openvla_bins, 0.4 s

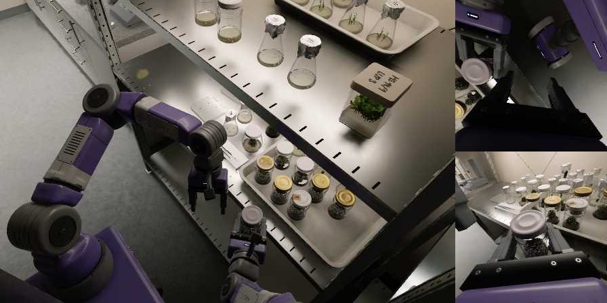R 68 198 887, 18 -55 81, 98 15 -11, 60. L -52 150 844, -3 80 60, -99 -8 6, 70. Camera 952, 1 -61 -79

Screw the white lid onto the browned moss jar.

178 124 131 128 143 147 137 107 126 130 128 128 127 190
